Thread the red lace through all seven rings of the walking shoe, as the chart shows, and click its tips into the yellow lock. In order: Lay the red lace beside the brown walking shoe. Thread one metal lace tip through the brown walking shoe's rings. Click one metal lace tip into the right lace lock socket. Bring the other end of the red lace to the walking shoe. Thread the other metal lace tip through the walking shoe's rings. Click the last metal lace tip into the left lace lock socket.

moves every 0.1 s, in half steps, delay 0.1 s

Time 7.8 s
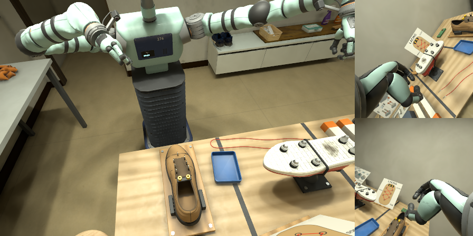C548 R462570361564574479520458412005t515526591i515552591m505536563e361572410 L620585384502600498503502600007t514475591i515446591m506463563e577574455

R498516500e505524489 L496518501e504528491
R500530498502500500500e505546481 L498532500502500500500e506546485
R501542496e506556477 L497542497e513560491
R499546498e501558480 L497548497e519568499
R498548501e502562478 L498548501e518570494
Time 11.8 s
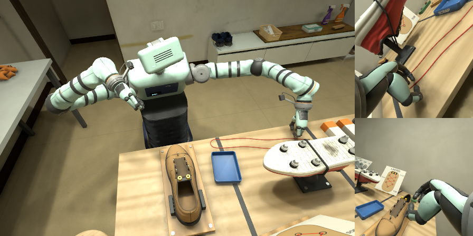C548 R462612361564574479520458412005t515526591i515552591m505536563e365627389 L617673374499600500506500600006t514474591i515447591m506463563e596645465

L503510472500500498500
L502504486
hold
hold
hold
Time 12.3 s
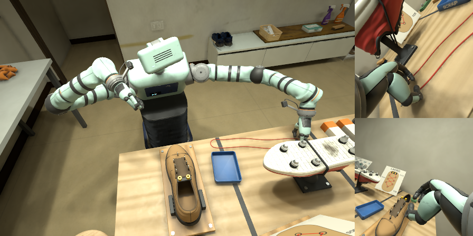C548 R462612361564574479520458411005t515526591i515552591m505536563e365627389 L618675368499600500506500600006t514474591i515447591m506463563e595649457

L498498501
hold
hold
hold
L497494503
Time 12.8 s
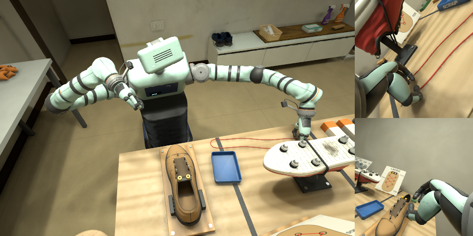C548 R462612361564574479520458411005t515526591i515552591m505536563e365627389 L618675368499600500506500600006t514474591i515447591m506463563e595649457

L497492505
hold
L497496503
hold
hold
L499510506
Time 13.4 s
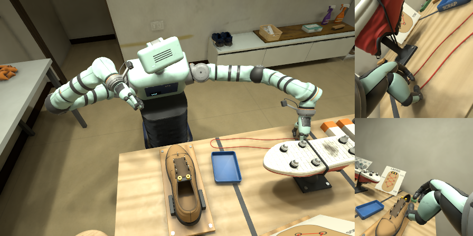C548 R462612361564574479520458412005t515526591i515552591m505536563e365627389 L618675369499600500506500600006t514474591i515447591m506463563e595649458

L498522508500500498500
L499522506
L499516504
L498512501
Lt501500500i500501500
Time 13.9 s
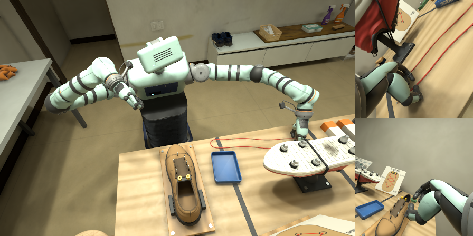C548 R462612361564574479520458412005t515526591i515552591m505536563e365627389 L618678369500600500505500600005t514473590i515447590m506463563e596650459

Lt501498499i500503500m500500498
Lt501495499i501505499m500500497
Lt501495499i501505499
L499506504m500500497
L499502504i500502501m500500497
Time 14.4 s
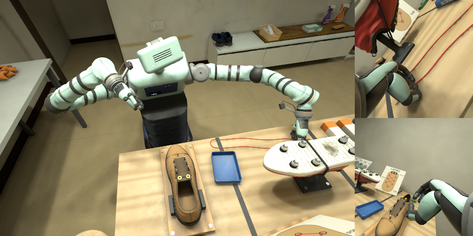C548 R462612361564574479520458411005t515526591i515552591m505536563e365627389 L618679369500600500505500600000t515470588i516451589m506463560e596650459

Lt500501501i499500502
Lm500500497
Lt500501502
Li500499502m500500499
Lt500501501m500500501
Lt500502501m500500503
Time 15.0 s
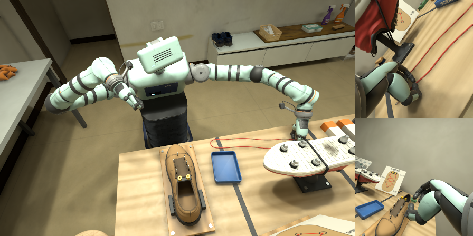C548 R462612361564574479520458412005t515526591i515552591m505536563e365627389 L618679369500600500506500600000t515469589i516453589m506463556e596650459

L500502502t500504501i499495502
Lm500500503
Lt500500501i500499502
Lt500497500i500503501m499500500
Lm500500498
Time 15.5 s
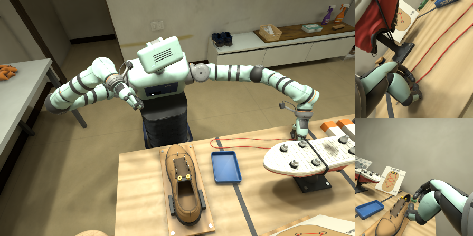C548 R462612361564574479520458412005t515526591i515552591m505536563e365627389 L618678369500600500506500600000t515470589i516451590m506463560e596650459

Li500503500m500500497
L499504504t500498500
Lm500500497
L499502504
Lt500499500i500502501m500499498
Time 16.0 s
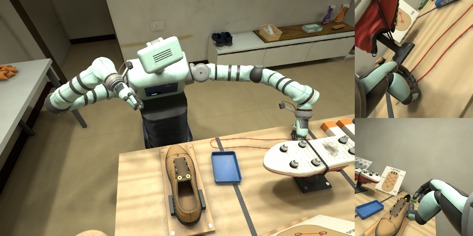C548 R462612361564574479520458412005t515526591i515552591m505536563e365627389 L618678369500600500506500600000t515467589i516454590m505463556e596650459

hold
Li500502500
L499504504t500498499
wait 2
L500492502
L499482504
L495470503
L489460501i500502500
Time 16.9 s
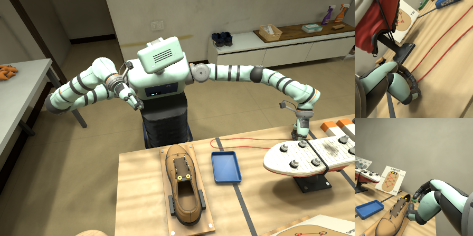C548 R462612361564574479520458411005t515526591i515552591m505536563e365627389 L618677369500600500506500600000t515467589i516455590m505463554e596649459

L477444502
L467430502
L463422501t500497499
L465426501
L477454502
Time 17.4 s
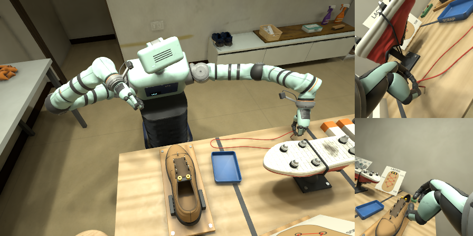C548 R462612361564574479520458412005t515526591i515552591m505536563e365627389 L613664369500600500506500600000t515467589i516456591m505463554e595644457

Li500502499
L498498501
hold
hold
L497496503
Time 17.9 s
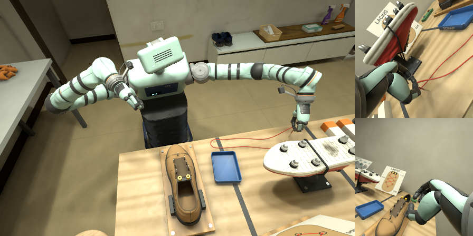C548 R462612361564574479520458412005t515526591i515552591m505536563e365627389 L609656369500600500506500600000t515466590i516455591m505462554e594643456

hold
hold
hold
hold
hold
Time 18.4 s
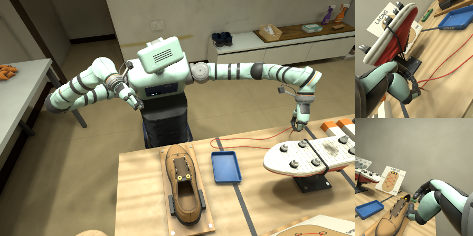C548 R462612361564574479520458412005t515526591i515552591m505536563e365627389 L609656369500600500506500600000t515466590i516455591m505462554e595643456

hold
hold
hold
hold
hold
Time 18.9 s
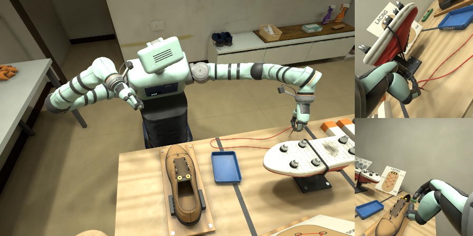C548 R462612361564574479520458412005t515526591i515552591m505536563e365627389 L609656369500600500506500600000t515466590i516455591m505463554e595643456

hold
hold
hold
hold
hold
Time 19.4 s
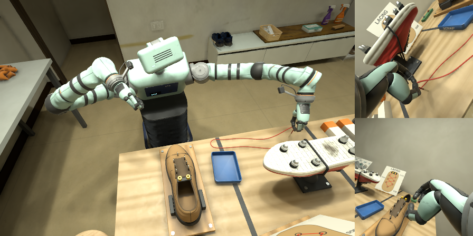C548 R462612361564574479520458412005t515526591i515552591m505536563e365627389 L609656369500600500506500600000t515466590i516455591m505463554e595643456

hold
hold
R493508496503500495500 L457484497495496505500
R486520490507502487500 L416472491492492508500
R482524489511504482500 L402466489493492511500
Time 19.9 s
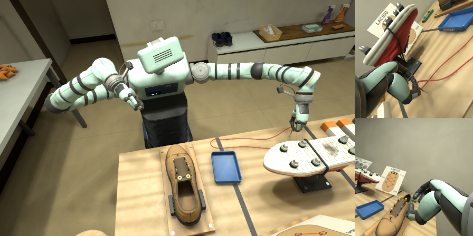C548 R462613361565573480519459411005t515526591i515552591m505536563e364628389 L605655369499600499504501600000t515466590i516455591m505462554e595642457

R482526489511504482500 L402466489493492513500
R484526490510502484500 L404470490491490512500
R486524488510502484500 L405470490491490512500
R486524488510502484500 L405468490491492512500
R484524490510504484500 L404468488493492513500
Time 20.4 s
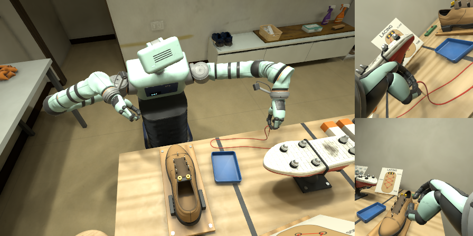C548 R458620357576564485510465407005t515526591i515552591m505536563e356634394 L579647365490599491495509599000t515466590i516455591m505463554e594640457

R484526490512504485500 L404468490493492513500
R485526488512502485500 L404470490491492512500
R486524488510502484500 L404474490490492514500
R486526490510504484500 L402478489490492514500
R486526490510504484500 L404480490490490514500
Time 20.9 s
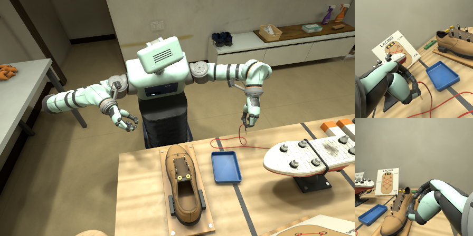C548 R455628354584552489503475403005t515526591i515552591m505536563e350637400 L552640361479596482485515598000t515466590i516455591m505462554e591639447

R486524490510502484500 L404482490490490514500
R486524488510502484500 L402482489490490514500
R486526488510504484500 L402482489490490514500
R486526490510504484500 L404484490490490514500
R486526490510504484500 L403484492490490514500
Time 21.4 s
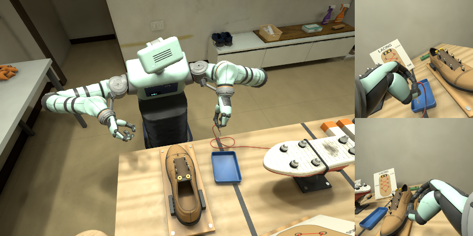C548 R451635350591540491497485401005t515526591i515552591m505536563e345639405 L524635357470591471473521594000t515466590i516455591m505462554e583637432

R486524490510504484500 L403482492490490514500
R486526490510502484500 L405484490491492512500
R486526488510502484500e495510505 L415490486492494508500
R490524489510504486500 L425496485494496507500
R506518493506502491500 L432500485494496507500
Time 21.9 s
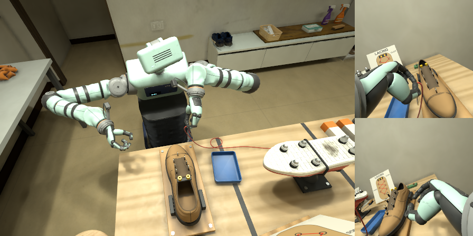C548 R447643346596525492493496400005t515526591i515552591m505536563e343640409 L498632354463585461462525589000t515466590i516455591m505462554e568632416

R519514497503502495500 L432500485494496507500
R527512499 L432500483497496505500
R529508499500500500500 L430500482497496505500
R519502499 L430500484494496507500
R508500502 L434500485495496505500
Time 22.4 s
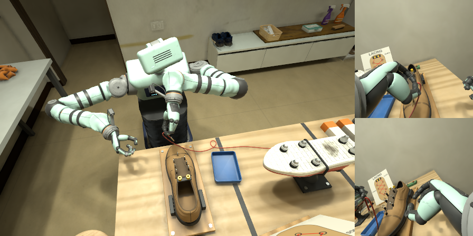C548 R452648344597521491491500400005t515526591i515552591m505536563e346649402 L478633348461581457457525587000t515466590i516455591m505462554e552629406

L441500487497498503500
L449498489
L457498491498500501500
L465498493
L480498497
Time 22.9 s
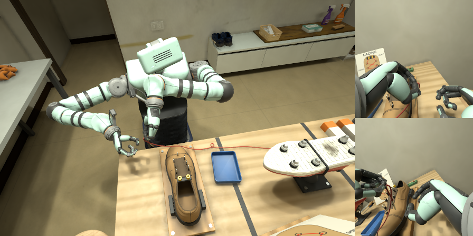C548 R453648344597521491491500400005t515526591i515552591m505536563e346650401 L461633343460579455455526585000t515466590i516455591m505462554e537629401

hold
L501496502
hold
hold
hold
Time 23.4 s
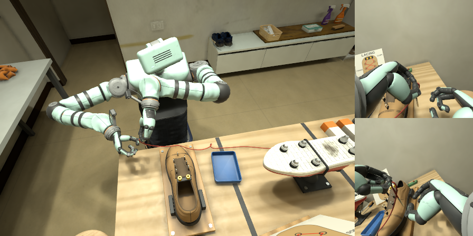C548 R453648344597521491491500400005t515526591i515552591m505536563e346650401 L458633342460579454455527585000t515466590i516455591m505462554e534629400

hold
R501496502 L503498503
L505498503
hold
hold
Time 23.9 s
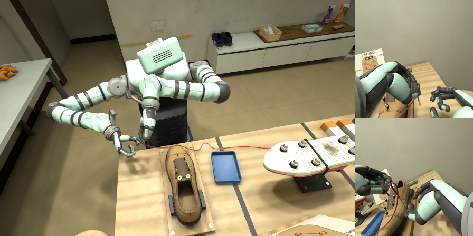C548 R453648344597521491491500400005t515526591i515552591m505536563e346650401 L459633342460579454455527585000t515466590i516455591m505462554e535629400

R501496502
hold
hold
hold
hold
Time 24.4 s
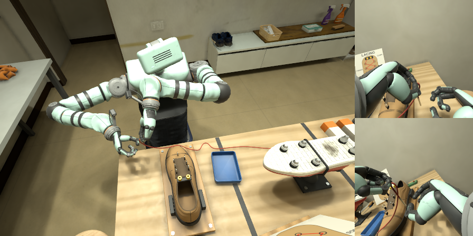C548 R453648344597521491491500400005t515526591i515552591m505536563e346650401 L459633342460579454455527585000t515466590i516455591m505463554e535629400

hold
hold
hold
hold
hold
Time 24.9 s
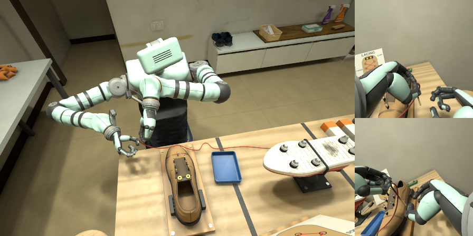C548 R453648344597521491491500400005t515526591i515552591m505536563e346650401 L459633342460579454455527585000t515466590i516455591m505462554e535629400

hold
hold
hold
hold
hold
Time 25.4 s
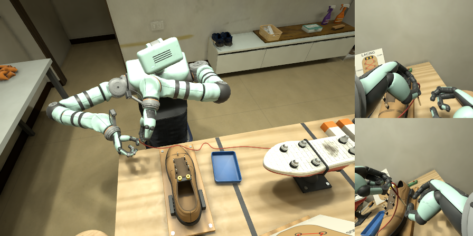C548 R453648344597521491491500400005t515526591i515552591m505536563e346650401 L459633342460579454455527585000t515466590i516455591m505462554e535629400

hold
hold
hold
hold
hold
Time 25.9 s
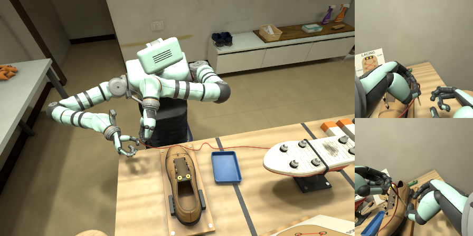C548 R453648344597521491491500400005t515526591i515552591m505536563e346650401 L459633342460579454455527585000t515466590i516455591m505463554e535629400

hold
hold
hold
hold
hold
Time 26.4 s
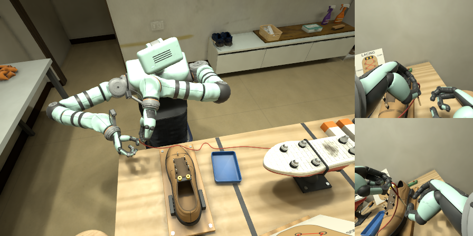C548 R453648344597521491491500400005t515526591i515552591m505536563e346650401 L459633342460579454455527585000t515466590i516455591m505463554e535629400

hold
hold
hold
hold
hold
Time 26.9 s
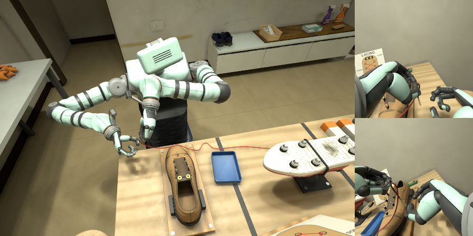C548 R453648344597521491491500400005t515526591i515552591m505536563e346650401 L459633342460579454455527585000t515466590i516455591m505462554e535629400

hold
hold
hold
hold
hold
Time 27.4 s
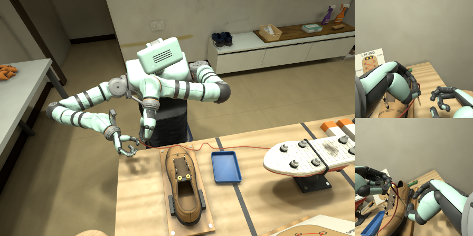C548 R453648344597521491491500400005t515526591i515552591m505536563e346650401 L459633342460579454455527585000t515466590i516455591m505462554e535629400

hold
hold
hold
hold
hold
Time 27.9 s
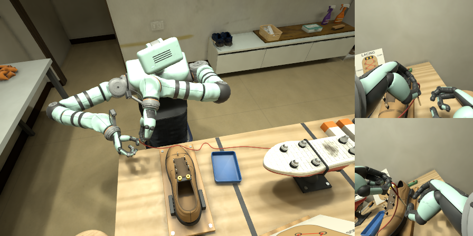C548 R453648344597521491491500400005t515526591i515552591m505536563e346650401 L459633342460579454455527585000t515466590i516455591m505462554e535629400

hold
hold
hold
hold
hold
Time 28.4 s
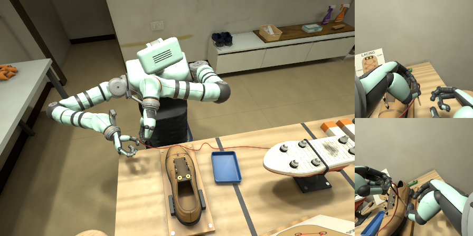C548 R453648344597521491491500400005t515526591i515552591m505536563e346650401 L459633342460579454455527585000t515466590i516455591m505463554e535629400

hold
hold
hold
hold
hold
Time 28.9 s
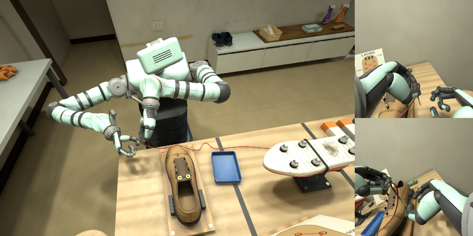C548 R453648344597521491491500400005t515526591i515552591m505536563e346650401 L459633342460579454455527585000t515466590i516455591m505462554e535629400

hold
hold
hold
hold
hold
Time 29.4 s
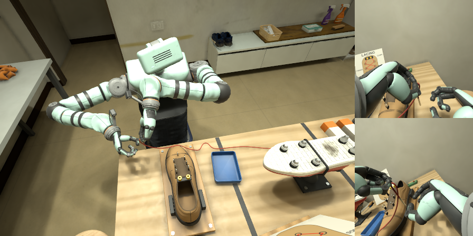C548 R453648344597521491491500400005t515526591i515552591m505536563e346650401 L459633342460579454455527585000t515466590i516455591m505463554e535629400

hold
hold
hold
hold
hold
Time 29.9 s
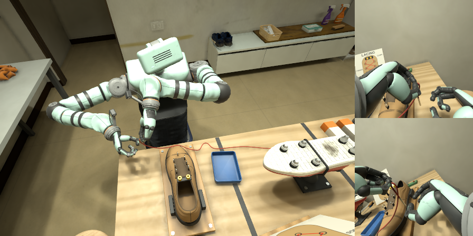C548 R453648344597521491491500400005t515526591i515552591m505536563e346650401 L459633342460579454455527585000t515466590i516455591m505462554e535629400

hold
hold
R519500497501500502500
R535504492503500505500
R534504494503500505500
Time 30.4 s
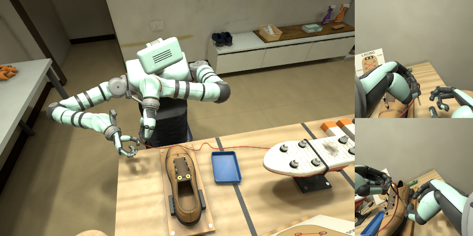C548 R455648344597522491491500400005t515526591i515552591m505536563e348651399 L459633343460579454455527585000t515466590i516455591m505462554e535629400

R527502499
R522500502
R518500503
hold
R504498501
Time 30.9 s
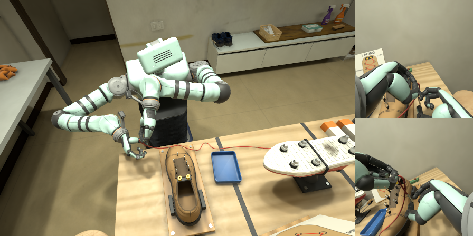C548 R462650342597524492491501400005t515526591i515552591m505536563e354656393 L459633342460579454455527585000t515466590i516455591m505462554e535629400

hold
hold
hold
Rt500506500i500496501
hold
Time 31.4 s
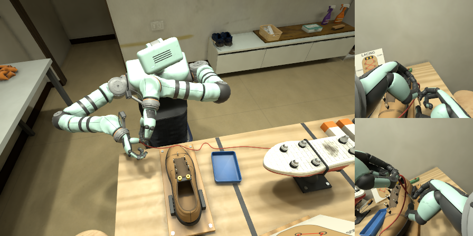C548 R462650342597524492491501400005t515526591i515552591m505536563e354656392 L459633342460579454455527585000t515466590i516455591m505463554e535629400

Ri501495500
Rt500503500i501494500
Rt500502500i501494499
Rt500503500
Rt500503500i500497499
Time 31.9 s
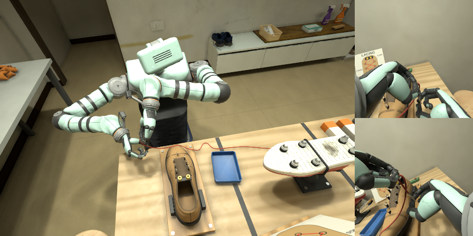C548 R462650342597524492491501400000t515532591i516545592m505536563e354656392 L459633342460579454455527585000t515466590i516455591m505462554e535629400

Ri500499500
Rt500502499i500497499m500500499
Rt501502498i501496498m500500497
hold
Rt501503498m500500497
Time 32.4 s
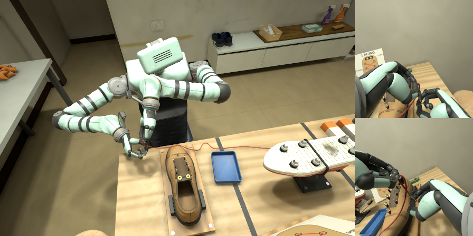C548 R462650342597524492491501400000t514535591i516543592m505536562e354656392 L459633342460579454455527585000t515466590i516455591m505463554e535629400

Rt500503498m500500497
hold
Rm500500497
Rt500503499i500498499
Rm500500499
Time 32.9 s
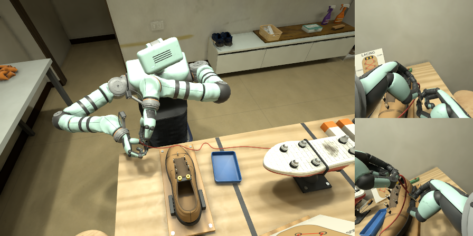C548 R462650342597524492491501400000t514534590i517542591m505537557e354656392 L459633342460579454455527585000t515466590i516455591m505463554e535629400

Rt500502499
Rm500500501
hold
hold
hold
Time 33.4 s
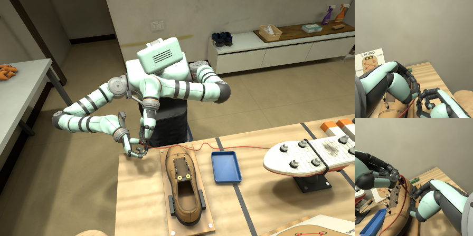C548 R462650342597524492491501400000t514534591i516542592m505537557e354656392 L459633342460579454455527585000t515466590i516455591m505462554e535629400

Ri501499499
hold
Rt501502499
hold
Rt501501499
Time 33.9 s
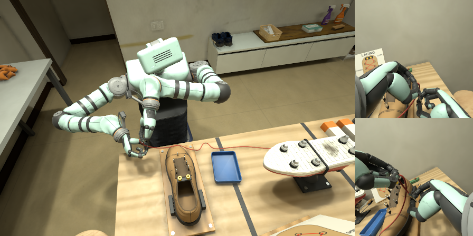C548 R462650342597524492491501400000t514534590i517543591m505537557e354656392 L459633342460579454455527585000t515466590i516455591m505462554e535629400

Rt500498499i499501499m500500502
Rt500494500i499507500m500500504
Rt500492501i499511501m500500505
Rt500493501i498509501
Rt500496500
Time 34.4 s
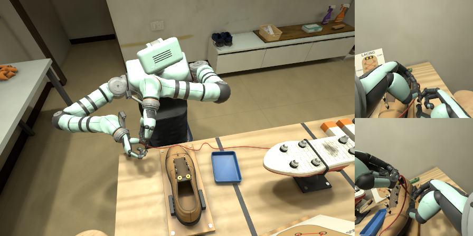C548 R462650342597524492491501400001t514529590i516549591m505536560e354656392 L459633342460579454455527585000t515466590i516455591m505462554e535629400

hold
Rt500501500
Rt500501500i500499500
hold
hold
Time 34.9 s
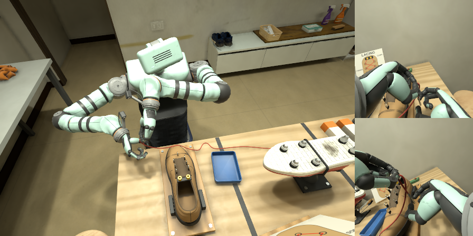C548 R462650342597524492491501400006t514526591i515553592m505537562e354656392 L459633342460579454455527585000t515466590i516455591m505463554e535629400

hold
R499496504
R489494503
R479490503500500502500
R476488504
